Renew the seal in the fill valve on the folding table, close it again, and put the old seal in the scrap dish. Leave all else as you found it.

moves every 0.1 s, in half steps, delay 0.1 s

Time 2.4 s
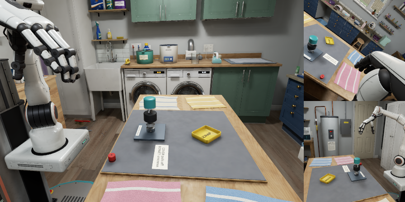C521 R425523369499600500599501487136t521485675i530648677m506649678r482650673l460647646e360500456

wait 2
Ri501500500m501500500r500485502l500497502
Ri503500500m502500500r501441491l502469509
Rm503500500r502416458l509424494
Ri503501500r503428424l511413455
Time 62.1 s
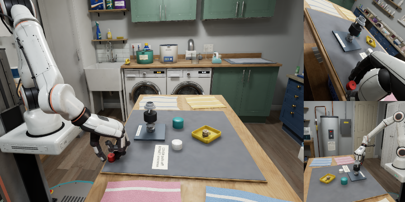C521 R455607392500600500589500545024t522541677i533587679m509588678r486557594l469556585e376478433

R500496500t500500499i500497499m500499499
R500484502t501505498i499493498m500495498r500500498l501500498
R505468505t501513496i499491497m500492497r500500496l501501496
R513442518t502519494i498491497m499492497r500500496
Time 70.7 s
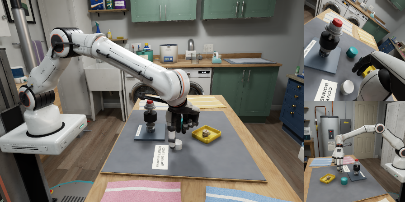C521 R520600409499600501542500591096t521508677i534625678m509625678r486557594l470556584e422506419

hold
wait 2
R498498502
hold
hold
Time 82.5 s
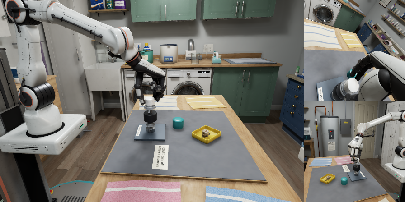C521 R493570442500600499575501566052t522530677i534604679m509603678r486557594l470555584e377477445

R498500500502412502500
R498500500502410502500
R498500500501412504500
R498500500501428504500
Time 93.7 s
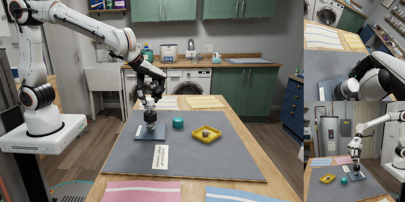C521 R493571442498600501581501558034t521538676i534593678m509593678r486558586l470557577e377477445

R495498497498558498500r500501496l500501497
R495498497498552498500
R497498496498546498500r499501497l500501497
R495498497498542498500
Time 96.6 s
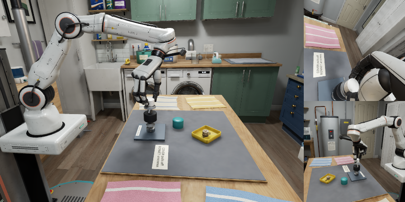C521 R493570441501600499425500434034t521536677i534591678m509591678r486561580l469559572e412491455

R494500499502480502500
R496500501500456502500t499499500i500502500m500502500
R496500501500432500500t499499500i500503500m500503500
R496500499502418500500t499497500i500504500m500505500
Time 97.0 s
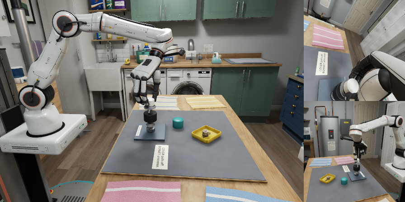C521 R492571441500600500433500426038t522533677i534593678m509592678r486561580l469559572e409489456

R498498498502410500500t499493500i500510500m500510500r500497504l501497504
R500498498500406500500t500495500i500508500r500497509l500498504
R498496500502406498500t500499500r500498506l501497508
R498496500502404498500t500502500r500499504l501499505
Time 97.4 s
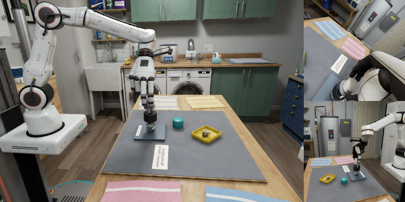C521 R492571441499600500498500400053t521527677i534602678m509602678r486558584l469557575e391480455

R498496500501404496500r500500503
R498496500501408496500l501500502
R498496500501412496500r500500503l500500502
R498496500502422498500r500500503l500500502
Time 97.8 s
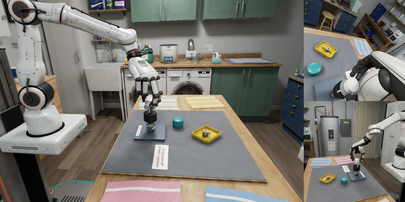C521 R493571441499600500563501423052t521529677i534603678m509603678r486558589l470556581e371476451

R498496498502434498500r500500503l500500503
R500496498503444495500r500500503
R502494498503452495500
R500494498501458496500r500499501
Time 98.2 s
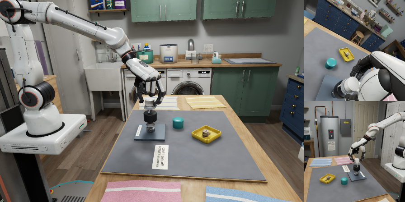C521 R492571441498600500594502465052t521529677i534603678m509603678r486558593l469556584e362475450

R500496498501460496500
R502496498501462496500
R502496498502462498500
R501498496500460498500
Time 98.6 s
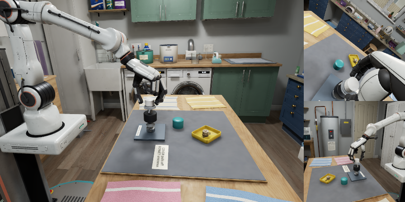C521 R492571441499600500600501495052t521529677i534603678m509603678r486557594l469556584e362475450

R499498496500458498500
R500498498502456500500
R502498500502452500500
R502498498502446498500
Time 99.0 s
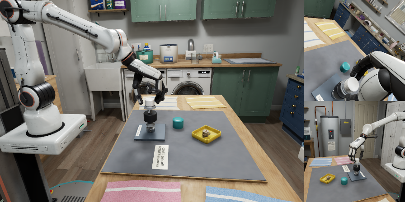C521 R492571441499600499597501522052t521529677i534603678m509603678r486557594l469556584e366476449

R500498498502440498500
R500498498502432500500
R502498500502426500500
R502500500502418500500
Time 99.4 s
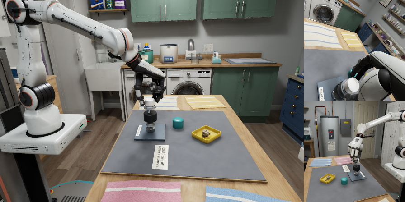C521 R492571441500600499575501566052t521529677i534603678m509603678r486557594l469556584e377477445

R500500500502414502500
R500500498500410502500
R500500500500412502500
R500500500502428502500
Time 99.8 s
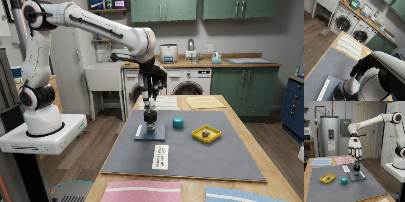C521 R492570441501600499519501598052t521529677i534603678m509603678r486557594l469556584e395482439

R500502500500448502500
R498500500500472502500
R498500500500490502500
hold
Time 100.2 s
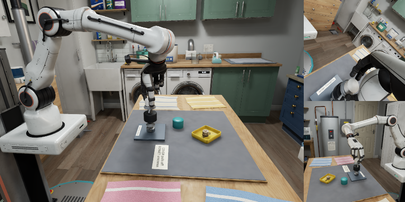C521 R493571442501600500478500598052t521529677i534603678m509603678r486557594l469556584e406488437

hold
Rt500503500i500498500m500498500
R498498498500502500500t500509500i500492500m500493500
R498498498500508500500t500513500i500488500m500488500
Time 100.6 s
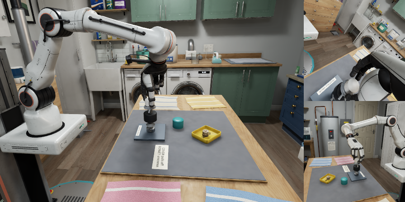C521 R492571442500600500478500598050t521531677i534602678m509602678r486557594l469556584e407489437

R500498500500520500500t500513500i500487500m500488500
R498498500500542500500t500500499i500487500m500488500
R498498498500564500500t501509497i499497498m500498498
R498500498500580498500t502522494i498494497m500494496r500501497l501500497
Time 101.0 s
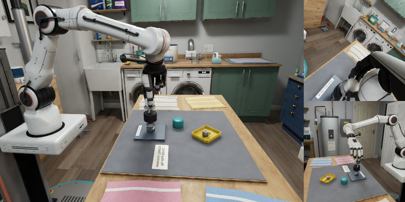C521 R493571442499600500501500600036t520535678i535591679m509592680r486557594l469556584e403486437

R497500494500592498500t504535490i497490495m500490494r500500496l501501496
R497496496500592498500t504535490i497486496m499487495r500500496
R498498498497588496500i497484496m499485495r500500496l501501496
R498498498497578496500i497483495r500500496
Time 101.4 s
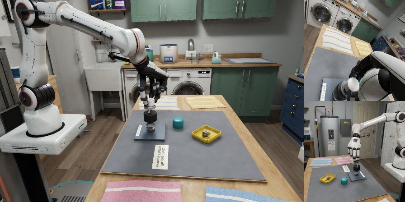C521 R493571441498600501563501578033t521539677i534594678m508594678r486557590l470557581e385479442

R498498498497572496500t503532490r500501496l501501497
R498498498498562498500r500501496l500501497
R498498498498556498500
R498500498498550498500r500501496l500501497
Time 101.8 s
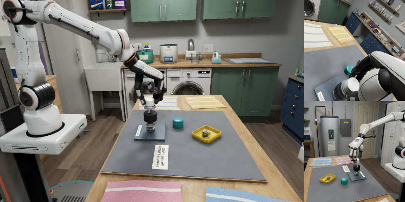C521 R493571441499600501592501540033t522539677i534594678m508594678r486558585l470558577e370476447

R497500496498544498500
R497498496498542500500r499501497l500501497
R498500498498540500500
R498500498498540500500r499502498
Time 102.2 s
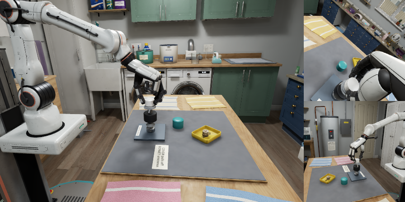C521 R493571441500600501600500501033t522539677i535594678m508593678r486559581l469559573e363475449

R497500496498538502500
R497500496498540502500
R498502498498542500500
R496502499498546502500
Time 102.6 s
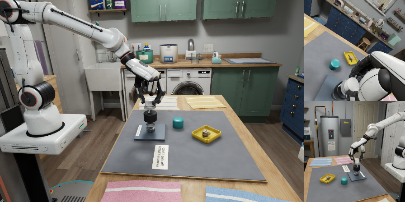C521 R493571441500600500596500471033t522539677i535594678m508593678r485560580l469559573e361475450

R495502497498552502500
R497502496498562502500
R495504497498572502500t501532490r500501499
R495504497498582502500
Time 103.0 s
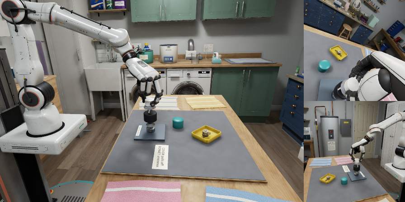C521 R493571441501600500575500434033t523539677i535594678m508593678r485560580l469559573e365475450

R495504497499588504500
R495504497501594504500
R495504495501596504500
R495504497499596506500
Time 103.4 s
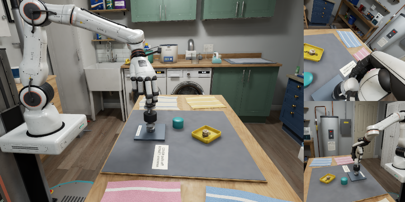C521 R493571441502600500516500401033t523538677i534593678m508592678r486561579l469559572e381478453

R493506497501596506500t500533490m500488495
R493506497501594504500
R491506498501578504500
R492506499503562506500
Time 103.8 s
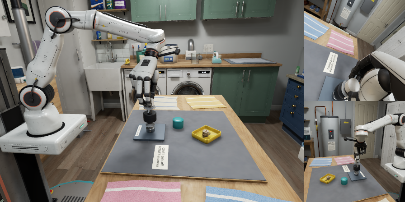C521 R493571441502600498449500414033t515539677i535592678m508594678r486561579l469559572e403485456

R492506501505544503500t511532490i497487496m500485494
R492506501503530504500
R492504503503516504500t515532490
Rt516532490
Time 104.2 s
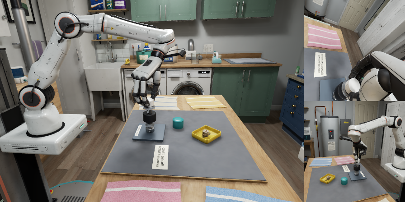C521 R493571440500600498427499432032t512539676i535591677m510595678r486561579l469559572e412491455

hold
Rt518532490i496486496m498484494
hold
hold
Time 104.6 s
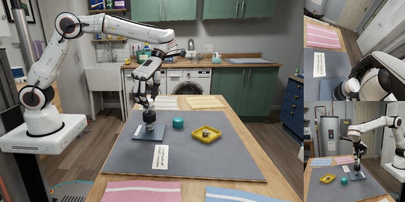C521 R493571441500600499427499432032t513539676i535592678m509595678r486561579l469559572e412491455

Rt518532490
Rt509517496i498492498m500492497
R496502503t499500500i500499500m501500500
Rt498499500i500501500m500501500
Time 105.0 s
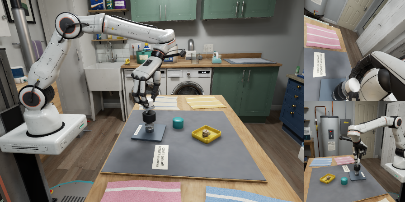C521 R492571441500600499427499432033t515539676i534592678m509595678r486561579l469559572e412491455

Rt499499500i500501500m500501500
R496498503t500499500i500502500m500502500
R496494501502502500500t500498500i500502500m500503500
R496486501502500500500t503491500i499509500m500508500r500500504l501497503
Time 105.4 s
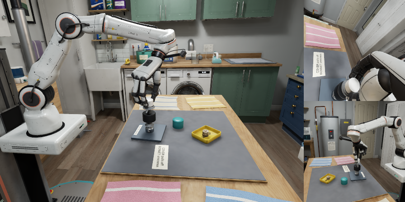C521 R492571441500600499426499433038t513537676i535595678m509597678r486561579l469559572e413491455

R498478500502494500500t505487500i499515500m500512500r500498505l501496505
R502464502500486500500t506484500i499517500m500516500r500497510l501497508
R507450503500478500500t504484500i500517500m500517500
R518450509500472500500t503484500i500516500m500517500r500500505
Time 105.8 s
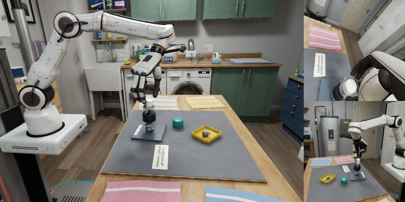C521 R493565441500600500431500428068t519522677i534611678m509612678r486558587l469555579e411490455

R533462514500468500500t502483500i500517500m500517500r500500503l501500502
R551488521500466500500t501482500i500517500m500517500r500500503l500500503
R566514526500464500500t501483500i500515500m500516500
R575534531502464498500t500489500m500509500r500499502l500500502
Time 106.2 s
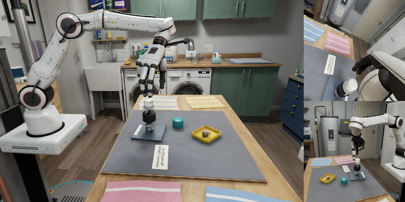C521 R502559445499600500451499413112t521500677i534633678m509634679r486558592l469555583e412491458

R577544532502466498500
R575552533501466496500l501500501
R568560528501466496500
R555568522501464496500
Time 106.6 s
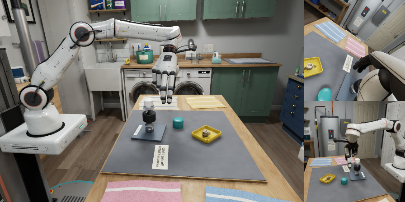C521 R519570453498600500475499403126t521492677i534640678m509641679r486557593l470555584e422500462

R542578517501464496500
R524582510501468496500
R511582504501470496500
R502566502503476495500
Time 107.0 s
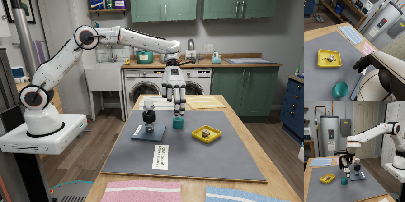C521 R527587456498600499501499400126t521492677i534640678m509641679r486557593l470555584e425503464

R498544500503486495500
R496522499501494496500
R496508499500498498500
hold
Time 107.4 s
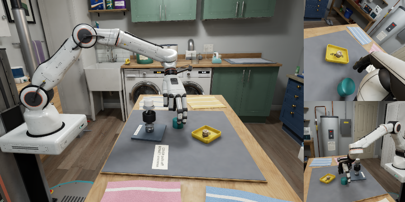C521 R528596456500600500511500401126t521492677i534640678m509641679r486557593l470555585e423501464

hold
R497508494t500505500i500496500m500496500
R498516490t500511500i500490500m500490500
R498524490t500511500i500490500m500489500
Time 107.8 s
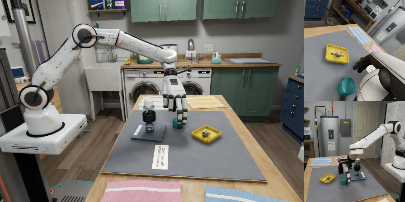C521 R527597456500600500511500401121t521495677i534637678m509639678r486557593l470555585e423501464

R499528492t500511500i500490500m500489500
R499530492t500511500i500490500m500489500
R499528494t500511500i500490500m500488500
R497522496t500510500i500490500m500488500
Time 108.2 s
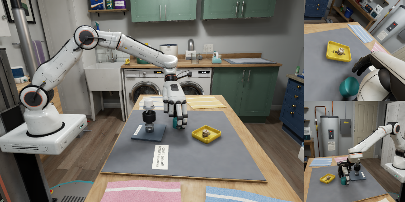C521 R528604454500600500511500401092t521510677i534623678m509624679r486557593l470555585e425503464

R498514498t500509500i500489500m500488500
R498504498t500509500i500489500m500487500
Rt500509500i500488500m500487500
Rt500509500i500487500m500487500
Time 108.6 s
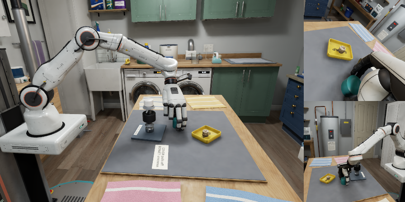C521 R528607454500600500511500401066t521521677i534610678m509608679r486557593l470555585e426504464

Rt500510500i500487500m500487500
Rt500510500i500486500m500488500
Rt500503499i500496499m500497498
R498492498t502525494i498489496m499490494r500501497l500500498
